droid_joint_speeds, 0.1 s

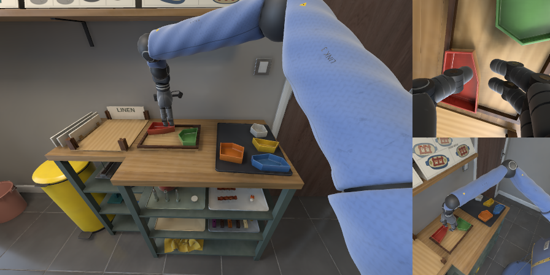R joints 122 9 -118 82 -70 25 -17, 884 44 103, 15 -1 -99, -99 2 -15, 24, tips 0 -24 177, 15 22 178, -15 22 178. Torso joints 504. Base. Head -11 34. Camera 144 -18 479, 81 -15 -56, -19 -98 0

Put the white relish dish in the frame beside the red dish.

[0.07, 0.39, -0.02, 0.35, -0.02, -0.11, -0.07, 0.84, 0.000, 0.000, 0.000, 0.000, 0.000, 0.000, 0.000, 0.000, 0.000, 0.001, 0.000, 0.000, 0.00, 0.00, 0.00]
